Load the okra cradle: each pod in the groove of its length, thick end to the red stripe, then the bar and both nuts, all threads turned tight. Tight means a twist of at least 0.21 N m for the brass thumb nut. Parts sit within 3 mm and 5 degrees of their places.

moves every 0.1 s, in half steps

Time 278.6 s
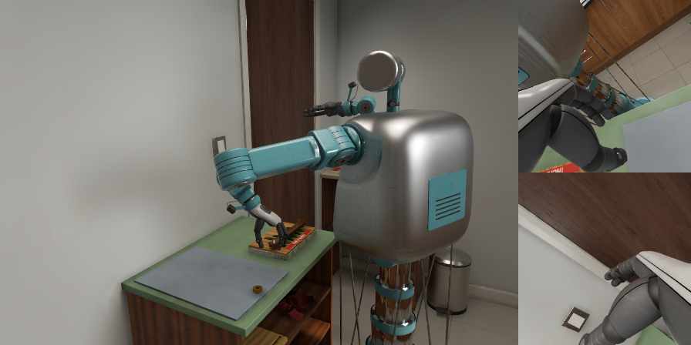C513 R550530635401503483485523596096t515488623i521606624m504606625e618594622 L502630533500600501402500521044t515482624i524424625m507424625e480553478

L454516400499476501500
L457520400499478501500
L460526406500482500500
L463530414500484500500
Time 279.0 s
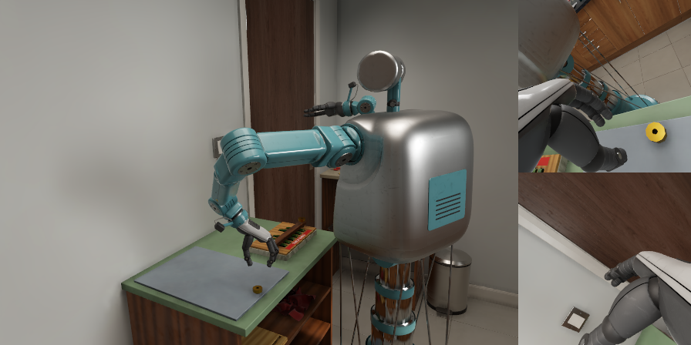C513 R550530635401503483485523596096t515488623i521606624m504606625e618594622 L491635510500600501400500504044t515482624i524424625m507424625e486541467

L469530433499488501500
L477528453499492501500
L489518477
hold
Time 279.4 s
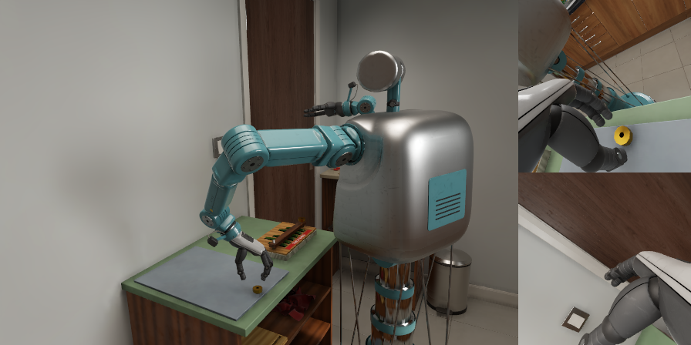C513 R550530635401503483485523596096t515488623i521606624m504606625e618594622 L487640501499600500400499499044t515482624i524424625m507424625e487539466

L501500499
hold
hold
L507512502
L513524502501498499500
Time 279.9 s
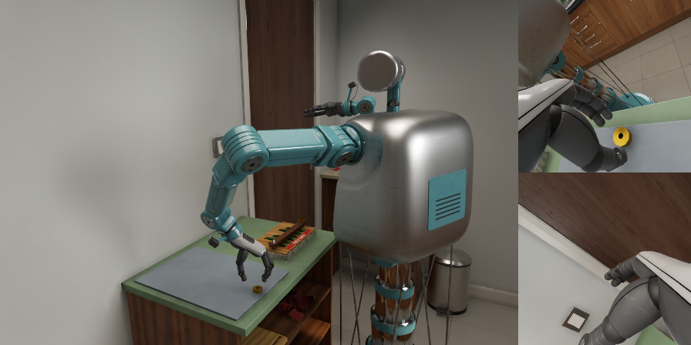C513 R550530635401503483485523596096t515488623i521606624m504606625e618594622 L489642501499600500400499499044t515482624i524424625m507424625e487539466

L513532502
L510532502499498499500
L507530502
L503526500
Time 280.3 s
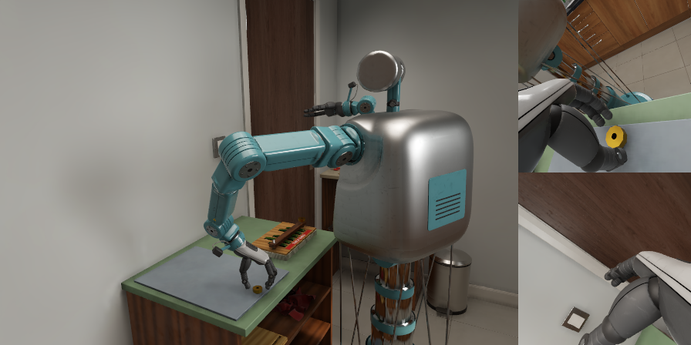C513 R550530635401503483485523596096t515488623i521606624m504606625e618594622 L490648502500600500400500497044t515482624i524424625m507424625e485543468

L500518500
L500510500
L500504500
L500502500
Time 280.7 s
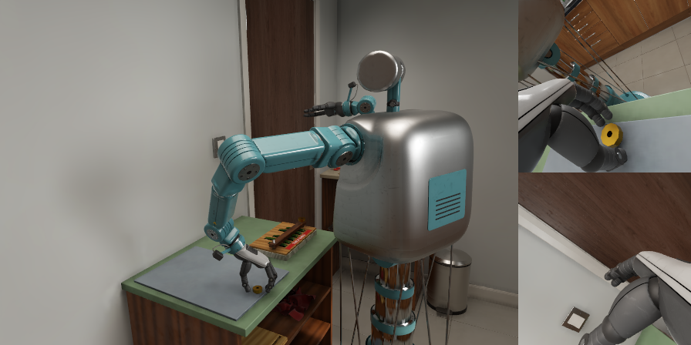C513 R550530635401503483485523596096t515488623i521606624m504606625e618594622 L490650502500600500400500497044t515482624i524424625m507424625e484545469

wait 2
Lt500497500i500502500m500503500
Lt500494500i500505500m500505500
hold
Lt500496500i500505500m500505500
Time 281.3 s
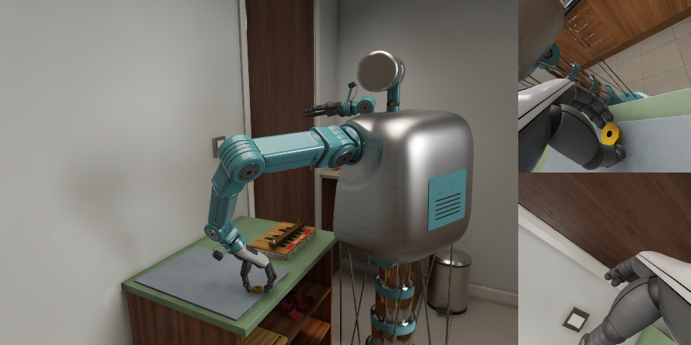C513 R550530635401503483485523596096t515488623i521606624m504606625e618594622 L490650502500600500400500497034t515477624i524428625m507428625e484545469

Lt500496500i500504500m500505500
Li500504500m500505500
Lt500496500i500504500m500505500
Lt500496500i500504500m500505500
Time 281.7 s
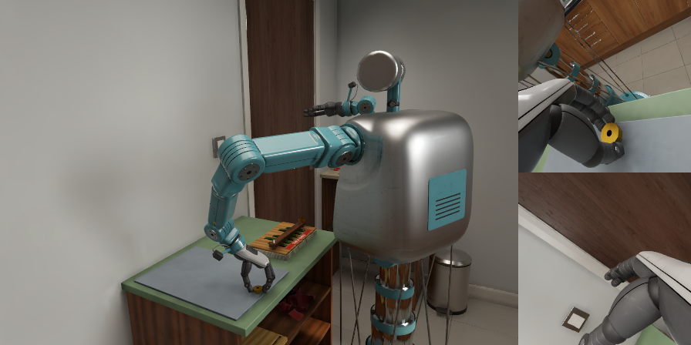C513 R550530635401503483485523596096t515488623i521606624m504606625e618594622 L490650502500600500400500497026t515474624i524433625m507434625e484545469

Lt500501500i500504500m500502500
Lt500499500i500501500
Lt500494499i500501500m499502499
Lt501488497i500502499m499504498
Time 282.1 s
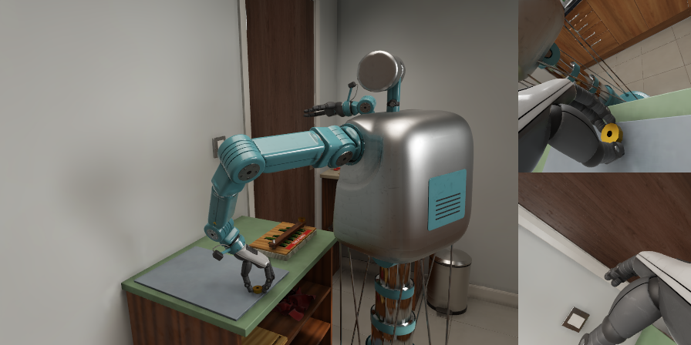C513 R550530635401503483485523596096t515488623i521606624m504606625e618594622 L490650502500600500400500497024t515474625i524434626m506435625e484545469

L500498500t501487497i499505499m500505498
L501480504500498500500i499505498
L503458511500494500500i499506498m500507498
L506448524500482500500
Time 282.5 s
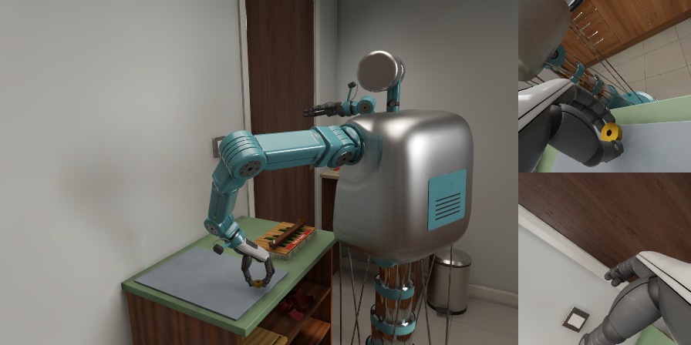C513 R550530635401503483485523596096t515488623i521606624m504606625e618594622 L491644503500600500400500494022t516472624i524435625m506435625e485542468

L509448536500470500500t500489497
L510456543501464499500m500506498
L510466546501462499500
L510474546500462500500
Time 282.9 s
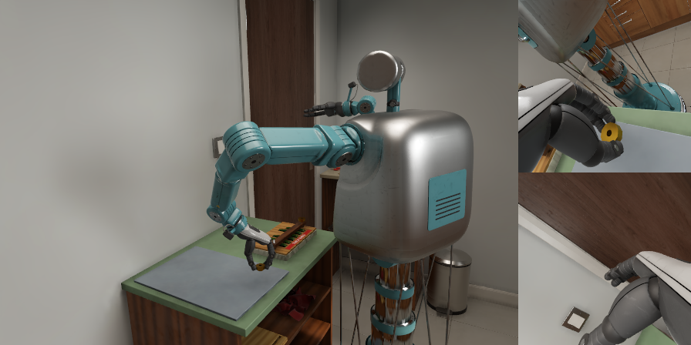C513 R550530635401503483485523596096t515488623i521606624m504606625e618594622 L493636512500600500405500468022t515472624i524435625m506436625e488537465

L510478543500462500500
L510482543503462500500
L510486543503462500500e510496488
L510488543500462500500
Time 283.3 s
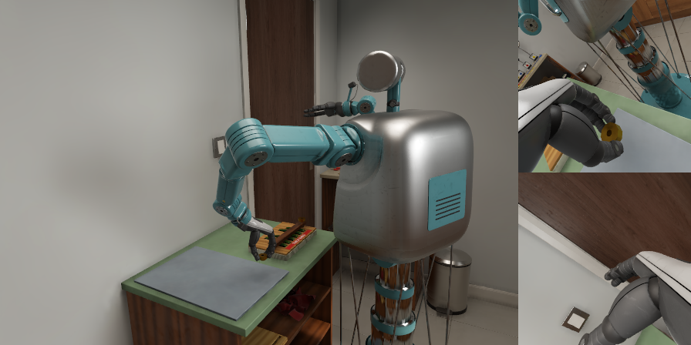C513 R550530635401503483485523596096t515488623i521606624m504606625e618594622 L495632521500600500418500443022t515472624i524435625m506436625e490535463

L509488541500462500500
L510490540500462500500
L510492540501462499500
L510492540501462499500
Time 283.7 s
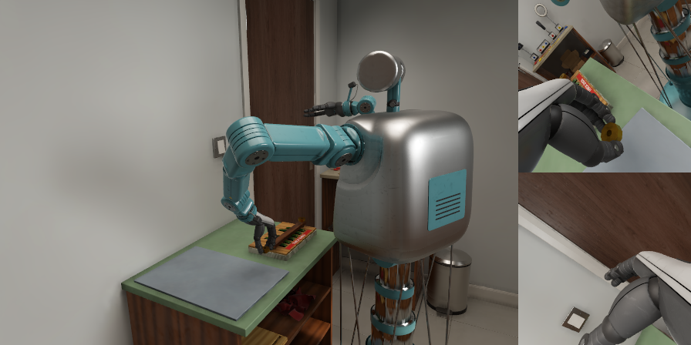C513 R550530635401503483485523596096t515488623i521606624m504606625e618594623 L497631530500600500436500423022t515472624i524435625m506436625e490534463

L510492540500460500500
L510494540500460500500
L509496538501462501500
L508498531501470501500
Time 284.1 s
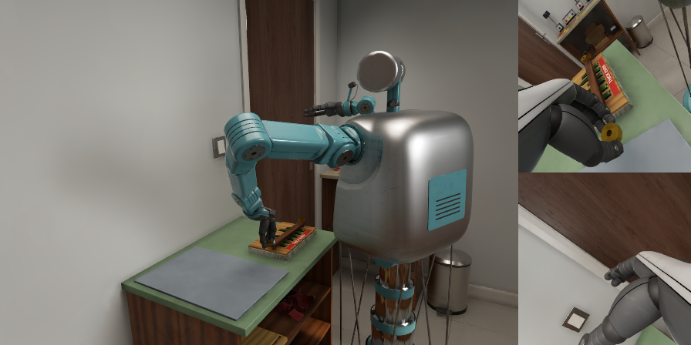C513 R550530635401503484485523596096t515488623i521606624m504606625e618594623 L499630538499600500460500408022t515472624i524435625m506436625e489532465

L506498524500478500500
L507498521501482499500
L507498521501482499500
L508498523501480499500
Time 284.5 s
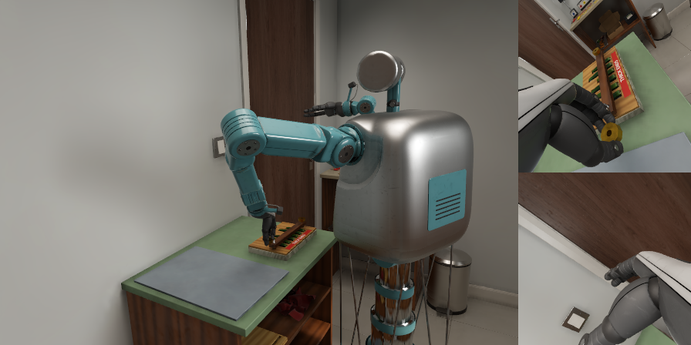C513 R550530635401503484485523596096t515488623i521606624m504606625e618594623 L500629542500600500473500404022t515472624i524435625m506436625e486530470

L509498530500476500500
L508498534500472500500
L507500543500466500500
L510502548500464500500
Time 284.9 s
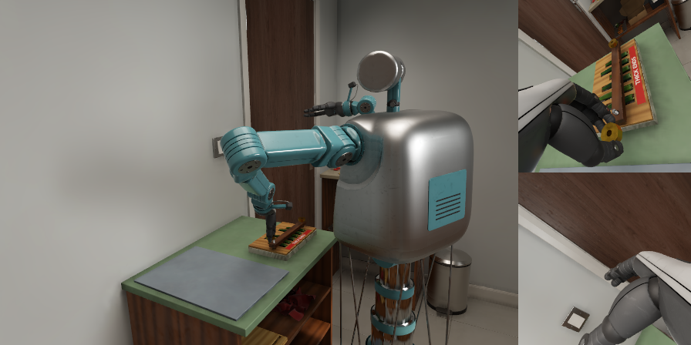C513 R550530635401503483485523596096t515488623i521606624m504606625e618594623 L502629549500600500490500400022t515472624i524435625m506436625e486540467

L511502555500464500500
L511502555500464500500
L511504550500470500500
L510506543503478500500
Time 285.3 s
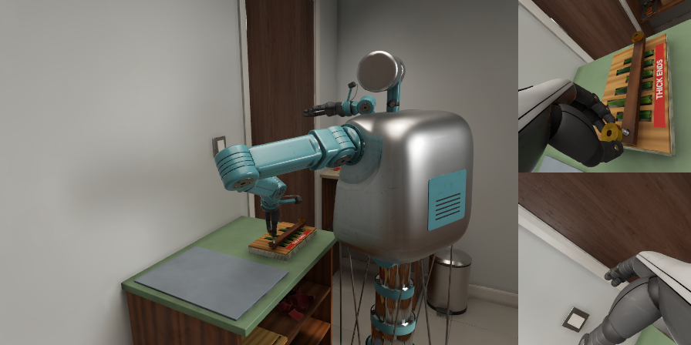C513 R550530635401504484485523596096t515488623i521606624m504606625e618594623 L505630560500600500515500401022t515472624i524435625m506436625e481552475

L506506527503488500500
L503502509500496500500
hold
hold
L500500500
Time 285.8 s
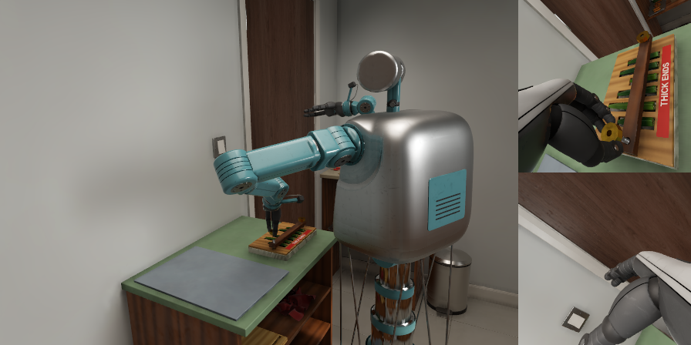C513 R550530635401503483485523596096t515488623i521606624m504606625e618594623 L505631563500600501520501402022t515472624i524435625m506436625e480555478

L500504500
L501512501
L501516501499500499500
L500516500
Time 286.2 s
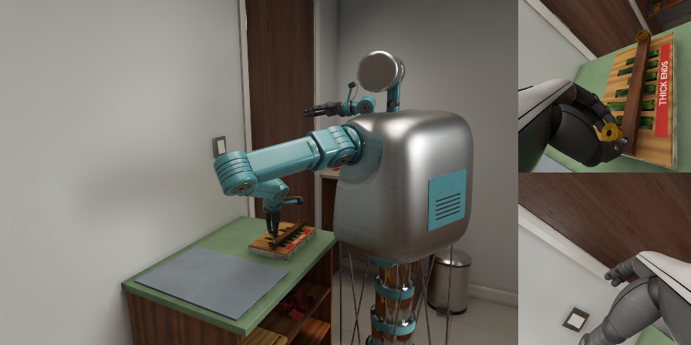C513 R550530635401503483485523596096t515488623i521606624m504606625e618594622 L506633563500600500520500402022t515472624i524435625m506436625e480556479

L501514499
L501508499
L500504500
hold
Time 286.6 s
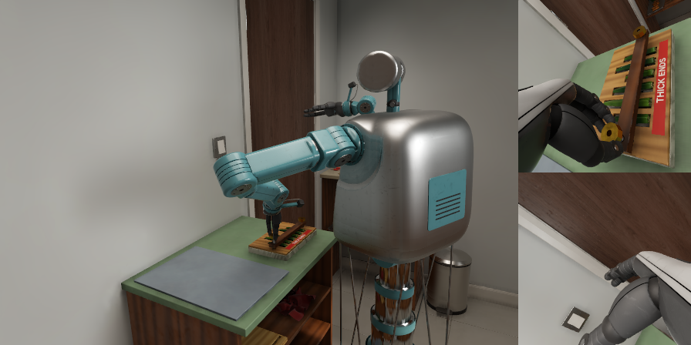C513 R550530635401503483485523596096t515488623i521606624m504606625e618594623 L506635563500600500520500402022t515472624i524435625m506436625e480557479

hold
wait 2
L500502500
L500504500499500501500
L501506501
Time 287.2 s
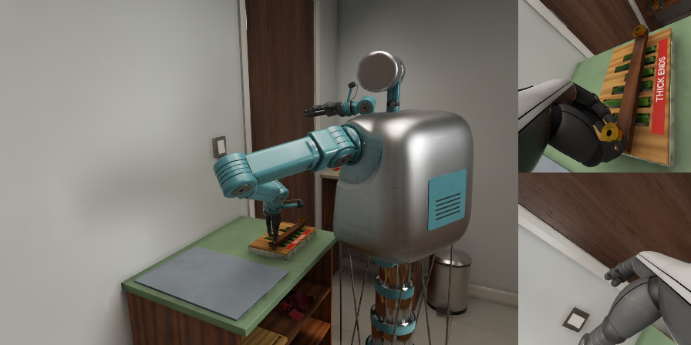C513 R550530635401503483485523596096t515488623i521606624m504606625e618594623 L506635563500600500520500402022t515472624i524435625m506436625e479558480

L500506500
L500508500
L500508500
L500508500
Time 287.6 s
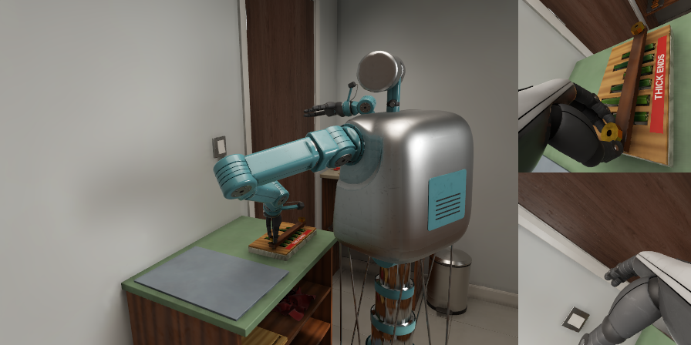C513 R550530635401503483485523596096t515488623i521606624m504606625e618594623 L506637563500600499520499402022t515472624i524435625m506436625e479559481

hold
L500502500
hold
hold
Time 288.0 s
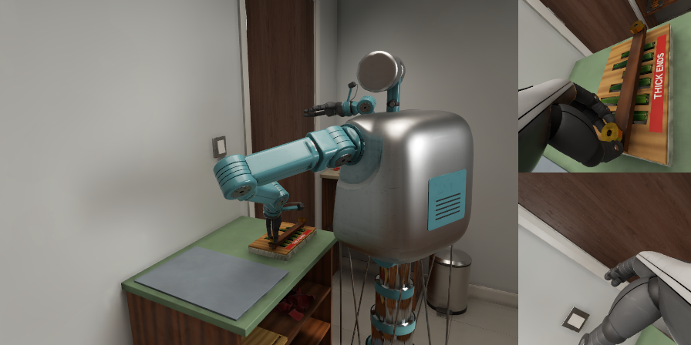C513 R550530635401503483485523596096t515488623i521606624m504606625e618594623 L506638563500600499520499402022t515472624i524435625m507435625e479559481

hold
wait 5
L500498500500508500500
L500500500500522500500
L501500499500542500500
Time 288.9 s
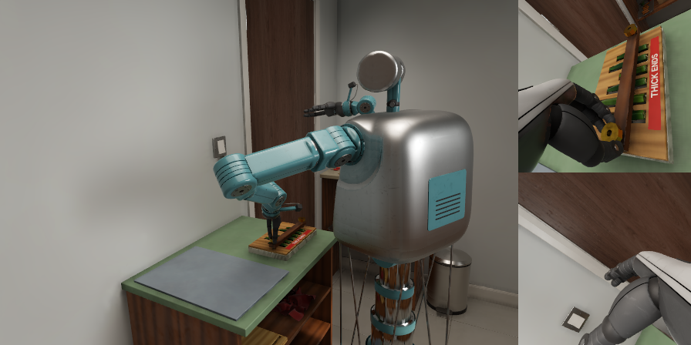C513 R550530635401503483485523596096t515488623i521606624m504606625e618594623 L505638563500600499513499401022t516472624i524435625m506436625e479558480

L501500499500558500500
L499500499500562500500
L499500499500560500500
L500500500500560500500
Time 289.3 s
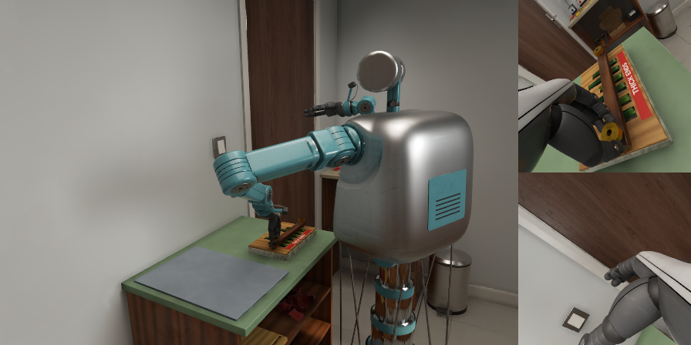C513 R550530635401503483485523596096t515488623i521606624m504606625e618594623 L505638563500600500466500406022t516472624i524434625m506435625e479556480

L500500500499562501500
L499500499499568501500
L500500500499572499500
L500500500499582499500
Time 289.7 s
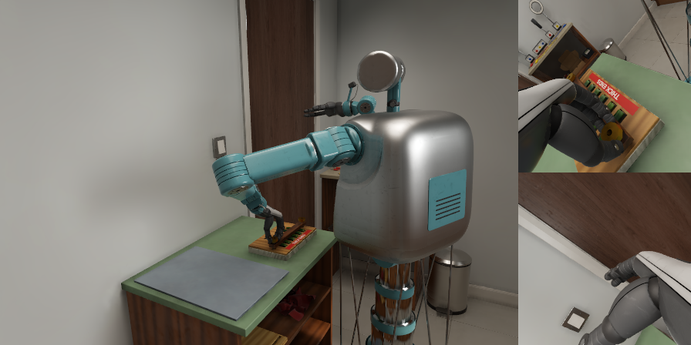C513 R550530635401503484485523596096t515488623i521606624m504606625e618594623 L505638564500600500426499433022t516472624i524434625m506435625e478558485

L500500500500594500500
L500498500500602500500
L500498500500604500500e491528586
L500500500499606501500
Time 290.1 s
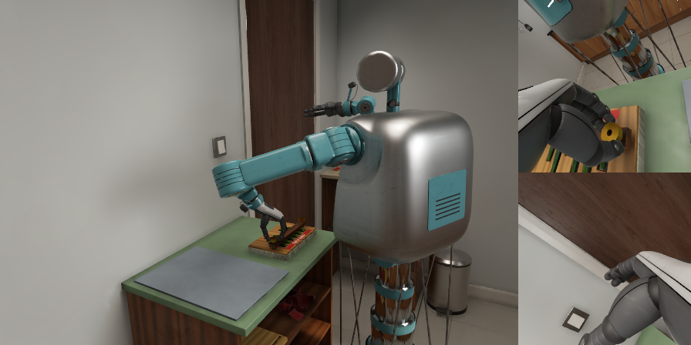C513 R550530635401503484485523596096t515488623i521606624m504606625e618594623 L506638564500600500400500500022t516472624i524434625m506435625e475565499

L500500500499606501500
L500498500499604501500
L500498500499604501500e506508579
L499498499499604501500
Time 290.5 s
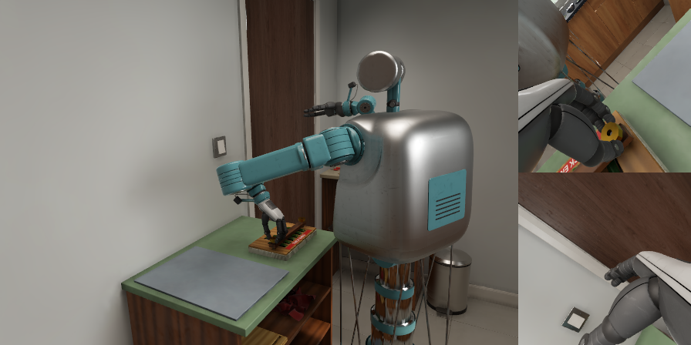C513 R550530635401503484485523596096t515488623i521606624m504606625e618594623 L506638564500600500428500569022t516472624i524434625m506435625e476569517

L500498500499604501500
L500498500499592501500
L500498500500572500500
L499498499500546500500e504492521
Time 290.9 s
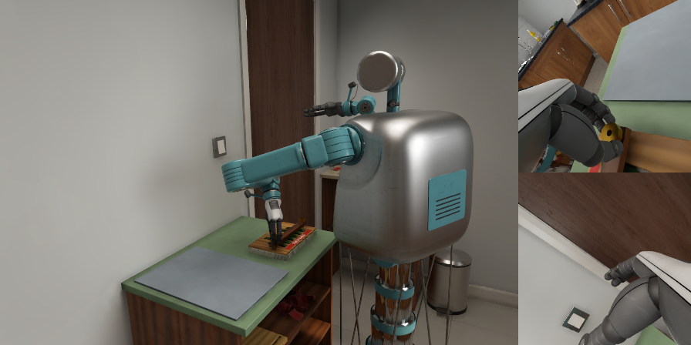C513 R550530635401503483485523596096t515488623i521606624m504606625e618594623 L506638564500600500480500598022t516472624i524434625m506435626e478570528

L500498500500520500500
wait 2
Lt500490498m500507497
Lt500495499i499503500m500503499
L500498500500498500500t500500499i500499500m500499500
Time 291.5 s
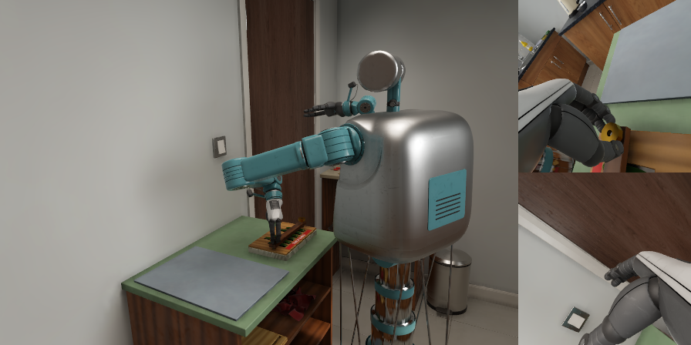C513 R550530635401503483485523596096t515488623i521606624m504606625e618594622 L506638564500600500484500599023t516473624i524434625m506435626e479569529

L500498500500494500500t500501500
L500500500500490500500t500501500i500498500m500498500
L500500500500476500500t500502500i500498500m500498500
L500500500500456500500t500503500i500497500m500497500
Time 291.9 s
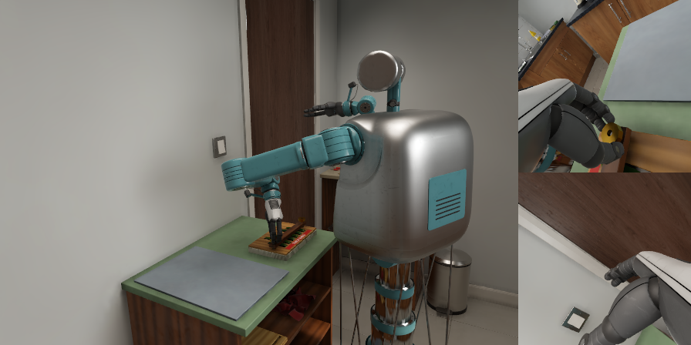C513 R550530635401503483485523596096t515488623i521606624m504606625e618594622 L506637564500600500471500596028t516475624i524431625m506432626e478569528

L500500500500428500500
L501502499500404500500i500499500m500497500
L500500500501394501500
L499500499501392499500e488486423
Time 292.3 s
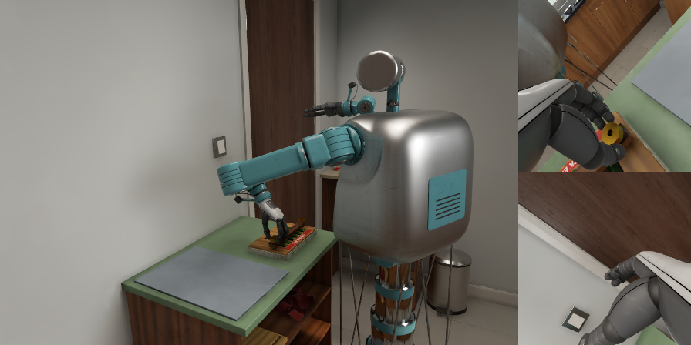C513 R550530635401503483485523596096t515488623i521606624m504606625e618594622 L506638564499600500417499556032t515477624i524430625m506429626e476569518

L499500499501392499500i500499500
L500500500500390500500
L501500499500392500500
L501500499503392500500
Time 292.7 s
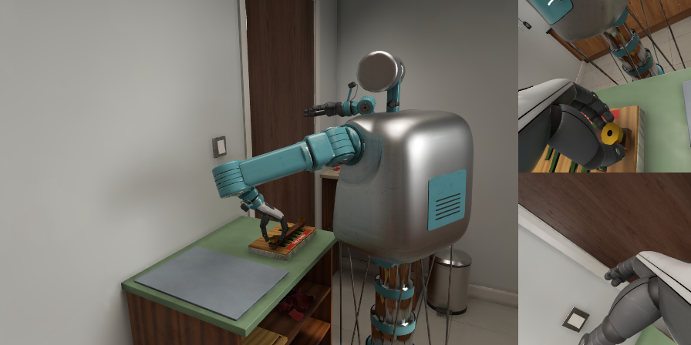C513 R550530635401503483485523596096t515488623i521606624m504606625e618594623 L506638564499600499402499480033t515477624i524429625m506429626e475565500

L501500499503392500500
L500500500503394500500
L500500500501410499500
L503500500501428499500
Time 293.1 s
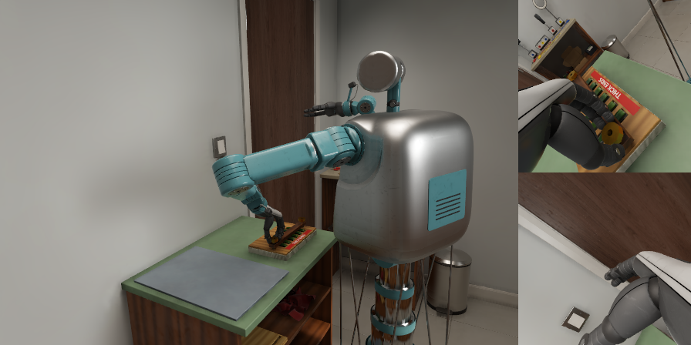C513 R550530635401503483485523596096t515488623i521606624m504606625e618594623 L505638564499600499438499421033t515477624i524429625m506429626e478559485

L503500500500436500500
L503500500500438500500
L501500499501438499500
L501500499501440499500
